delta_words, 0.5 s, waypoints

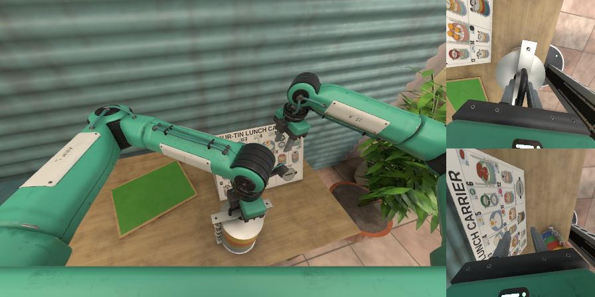R 213 434 413, 0 100 0, 38 0 -93, 43. L 56 467 185, 0 100 0, 27 0 -96, 25. Base. Head 0 48. Camera 716, 0 74 67, 100 0 0

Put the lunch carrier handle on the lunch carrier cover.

R away 1 tipaway 0 L down 3 away 4 tipaway 0 close 13 B500500500
